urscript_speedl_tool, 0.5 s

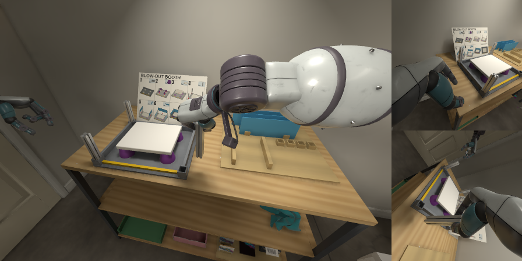R 13 292 420, 19 81 56, -94 -1 33, 7, tips 21 38 153, 24 77 155, 9 56 79. L -617 344 503, 53 82 -20, -35 0 -94, 25, tips 22 -26 154, 22 -90 155, 9 -54 93. Base. Head -9 36. Camera 530, 0 59 81, 100 0 0

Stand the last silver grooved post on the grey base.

speedl(in_tool([0.104, 0.101, 0.028, -0.17, 0.00, -0.23]), a=5) # right
rq_move(254) # right
set_thumb([0.000, 0.000, 0.000]) # right
set_index([0.000, 0.000, 0.000]) # right
set_middle([0.000, 0.000, 0.000]) # right
speedl(in_tool([0.000, 0.000, 0.000, 0.00, 0.00, 0.00]), a=5) # left
rq_move(200) # left
set_thumb([0.000, 0.000, 0.000]) # left
set_index([0.000, 0.000, 0.000]) # left
set_middle([0.000, 0.000, 0.000]) # left
set_base([0.000, 0.000, 0.000])
set_head([0.00, 0.00])
